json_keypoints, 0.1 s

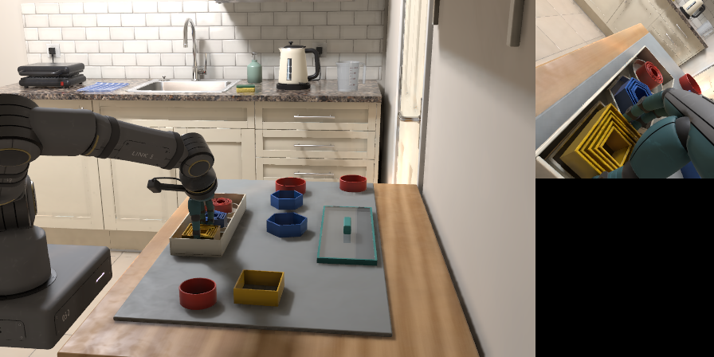R 383 159 42, -2 1 -100, -1 100 1, 61, tips 13 2 105, 18 75 105, 3 76 105. Base. Camera 663 -945 487, -12 95 -28, 99 12 -1
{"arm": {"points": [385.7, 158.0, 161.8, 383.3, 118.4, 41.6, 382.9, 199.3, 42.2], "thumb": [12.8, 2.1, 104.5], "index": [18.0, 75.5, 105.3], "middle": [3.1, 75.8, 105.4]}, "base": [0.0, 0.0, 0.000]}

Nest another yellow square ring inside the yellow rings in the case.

{"arm": {"points": [385.8, 158.4, 158.8, 383.7, 126.2, 38.6, 383.3, 192.3, 39.0], "thumb": [13.0, 10.9, 104.6], "index": [17.9, 70.1, 105.6], "middle": [3.1, 73.0, 105.3]}}
